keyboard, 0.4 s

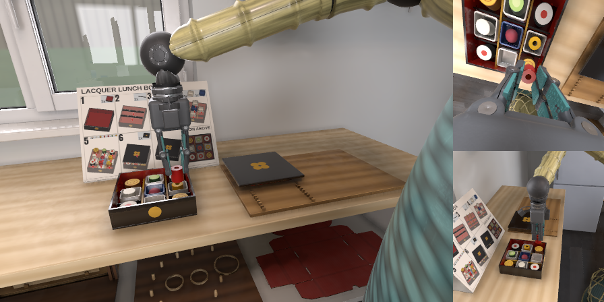R -122 232 532, 1 100 -1, 97 -1 26, 25. Base. Camera 356, -1 36 93, 100 3 0

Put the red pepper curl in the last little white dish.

> a50 f12 s17 x3
